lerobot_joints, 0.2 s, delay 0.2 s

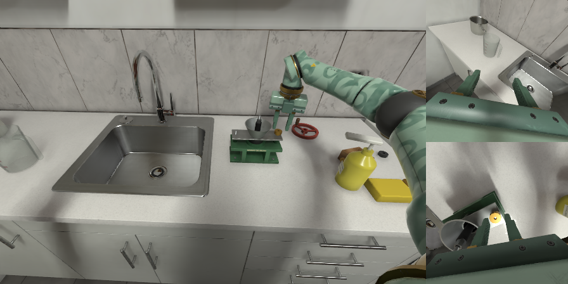R joints 93 61 -83 62 -131 113 9, 528 -522 1027, 1 0 -100, -70 -71 -1, 33. L joints 52 46 -25 129 67 -116 -96, 545 286 1170, 86 7 -50, 9 -100 1, 72. Torso joints 351. Base. Head -28 38. Camera 138 -40 1400, 70 -36 -62, -46 -89 0
{"right_j1.pos": 92.6, "right_j2.pos": 60.6, "right_j3.pos": -82.6, "right_j4.pos": 62.1, "right_j5.pos": -130.6, "right_j6.pos": 112.8, "right_j7.pos": 8.7, "right_grip.pos": 30, "left_j1.pos": 51.6, "left_j2.pos": 45.6, "left_j3.pos": -24.5, "left_j4.pos": 129.4, "left_j5.pos": 67.0, "left_j6.pos": -115.9, "left_j7.pos": -95.9, "left_grip.pos": 65, "t1.pos": 350.9, "forward.pos": 0.0, "left.pos": 0.0, "turn_left.pos": 0.0, "pan.pos": -27.6, "tilt.pos": 38.1}

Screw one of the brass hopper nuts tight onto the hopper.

{"right_j1.pos": 96.2, "right_j2.pos": 60.4, "right_j3.pos": -88.7, "right_j4.pos": 61.7, "right_j5.pos": -126.8, "right_j6.pos": 110.7, "right_j7.pos": -39.2, "right_grip.pos": 30, "left_j1.pos": 51.6, "left_j2.pos": 45.6, "left_j3.pos": -24.5, "left_j4.pos": 129.4, "left_j5.pos": 67.0, "left_j6.pos": -115.9, "left_j7.pos": -95.9, "left_grip.pos": 65, "t1.pos": 350.9, "forward.pos": 0.0, "left.pos": -0.1, "turn_left.pos": 0.0, "pan.pos": -27.6, "tilt.pos": 38.1}
